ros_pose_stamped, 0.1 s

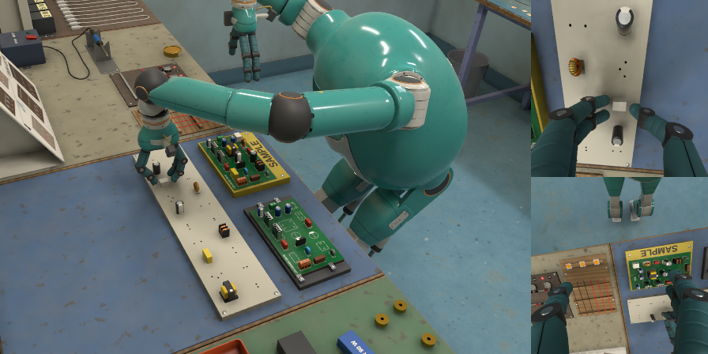R 362 -86 207, 0 0 -100, 0 100 0, 126, tips 0 -75 146, 12 74 147, -12 74 147. L 612 89 37, -4 0 -100, 99 11 -4, 26, tips 0 22 146, 12 -21 147, -12 -21 147. Base. Camera 802 1104 834, -32 -72 -61, -93 37 5
right_pose: {position: {x: 0.3618, y: -0.0861, z: 0.2067}, orientation: {x: 0.000, y: -1.000, z: 0.000, w: 0.000}}
right_gripper: {position: 0.1261}
right_thumb: {thumb_x: 0.0000, thumb_y: -0.0749, thumb_z: 0.1456}
right_index: {index_x: 0.0115, index_y: 0.0736, index_z: 0.1467}
right_middle: {middle_x: -0.0115, middle_y: 0.0736, middle_z: 0.1467}
left_pose: {position: {x: 0.6115, y: 0.0890, z: 0.0366}, orientation: {x: -0.668, y: -0.744, z: 0.014, w: 0.013}}
left_gripper: {position: 0.0264}
left_thumb: {thumb_x: 0.0000, thumb_y: 0.0223, thumb_z: 0.1457}
left_index: {index_x: 0.0115, index_y: -0.0212, index_z: 0.1467}
left_middle: {middle_x: -0.0115, middle_y: -0.0210, middle_z: 0.1466}
base: {forward: 0.0000, left: 0.0000, turn_left: 0.000}

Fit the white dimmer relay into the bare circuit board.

right_pose: {position: {x: 0.3617, y: -0.0861, z: 0.2067}, orientation: {x: 0.000, y: -1.000, z: 0.000, w: 0.000}}
left_thumb: {thumb_x: 0.0000, thumb_y: 0.0224, thumb_z: 0.1457}
left_index: {index_x: 0.0115, index_y: -0.0216, index_z: 0.1467}
left_middle: {middle_x: -0.0115, middle_y: -0.0208, middle_z: 0.1466}
base: {forward: 0.0001, left: 0.0001, turn_left: 0.000}
